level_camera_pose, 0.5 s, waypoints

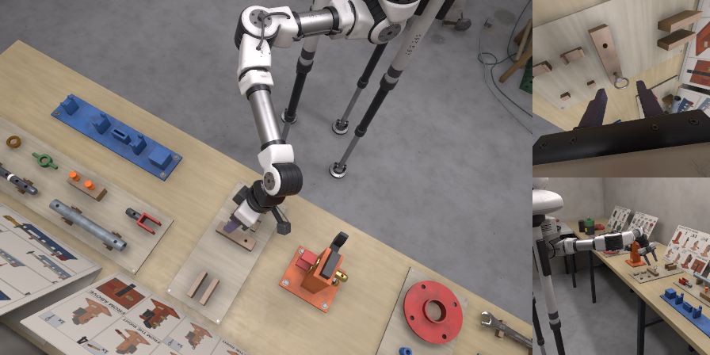R -6 883 268, -43 89 -12, -48 -34 -81, 47. Base. Camera 987, 7 91 40, 100 -8 0
R498721317457589488452466419047 B500500500

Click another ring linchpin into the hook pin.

R494730316455589488454465418047
